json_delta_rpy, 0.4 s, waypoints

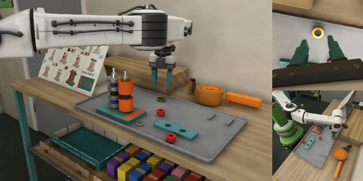R 948 93 75, -1 0 -100, 52 -85 -1, 47. Camera 248 -585 432, 60 71 -37, 76 -64 0

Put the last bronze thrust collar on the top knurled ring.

{"arm": {"position": {"x": 3.4, "y": 0.2, "z": -57.3}, "rotation": {"roll": 0.0, "pitch": -0.7, "yaw": -1.0}}}
